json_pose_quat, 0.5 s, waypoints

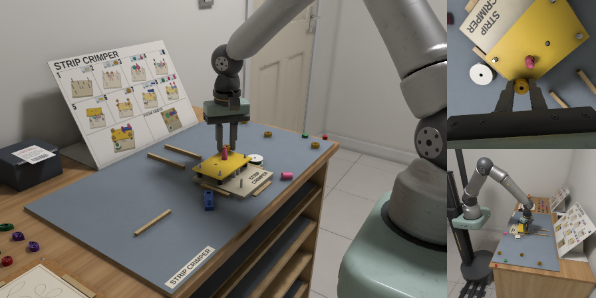R 539 -88 63, 0 0 -100, 63 78 0, 24. Base. Camera 23 670 486, 51 -74 -43, -82 -57 1
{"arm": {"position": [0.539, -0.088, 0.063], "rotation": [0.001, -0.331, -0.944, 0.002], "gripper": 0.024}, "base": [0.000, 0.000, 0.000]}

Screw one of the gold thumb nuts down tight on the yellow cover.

{"arm": {"rotation": [-0.002, -0.801, -0.598, 0.001], "gripper": 0.000}}
